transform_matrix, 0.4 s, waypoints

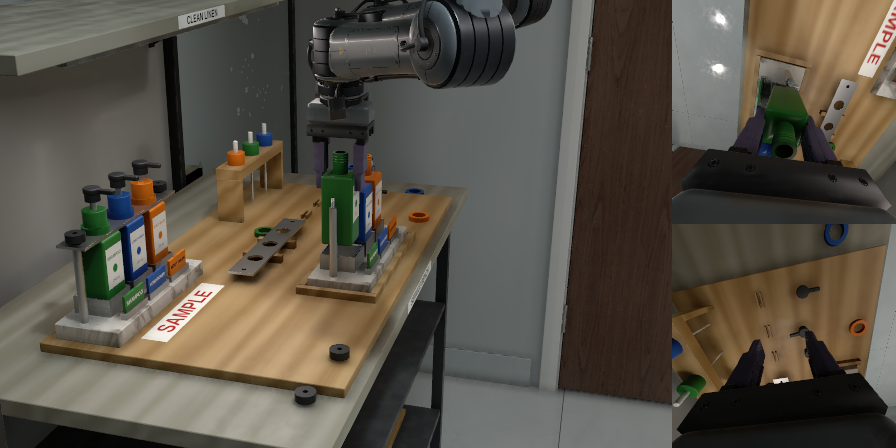R 362 -369 146, 0 0 -100, -100 -1 0, 58. L 254 0 181, 0 0 -100, 100 5 0, 49. Base. Camera -126 1246 580, 28 -90 -34, -96 -30 0
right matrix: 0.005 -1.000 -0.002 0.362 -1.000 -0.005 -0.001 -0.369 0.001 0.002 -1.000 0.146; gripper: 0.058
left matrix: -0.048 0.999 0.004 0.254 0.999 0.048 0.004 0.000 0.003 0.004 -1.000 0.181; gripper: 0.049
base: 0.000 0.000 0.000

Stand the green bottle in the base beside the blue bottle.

right matrix: 0.005 -1.000 0.000 0.363 -1.000 -0.005 0.000 -0.369 0.000 0.000 -1.000 0.146
left matrix: -0.014 1.000 -0.004 0.252 1.000 0.014 0.001 -0.001 0.001 -0.004 -1.000 0.172; gripper: 0.043
